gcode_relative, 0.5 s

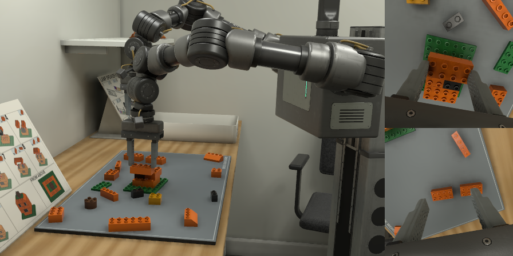R 590 -210 976, 0 0 -100, 88 -48 0, 61. L 591 27 872, 0 0 -100, 92 -39 0, 57. Base. Camera 668 1331 1242, -16 -97 -20, -99 16 2

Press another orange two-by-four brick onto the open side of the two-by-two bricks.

T2 G91 G1 X-1.2 Y-2.0 Z-18.2 A0.0 B0.0 C0.0 S46.7
